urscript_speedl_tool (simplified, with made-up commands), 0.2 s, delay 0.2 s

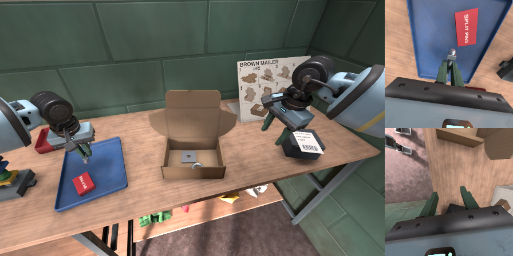R 256 352 387, -11 99 9, -41 -13 90, 54. L -378 441 386, -4 99 11, -94 0 -35, 10. Base. Head 0 40. Camera 527, 0 64 77, 100 0 0

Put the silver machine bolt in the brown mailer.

right: speedl(in_tool([0.000, 0.000, 0.000, 0.00, 0.00, 0.00]), a=5)
right: rq_move(130)
left: speedl(in_tool([0.063, -0.219, -0.049, 0.05, 0.01, 0.18]), a=5)
left: rq_move(255)
set_base([0.000, 0.000, 0.00])
set_head([0.00, 0.00])
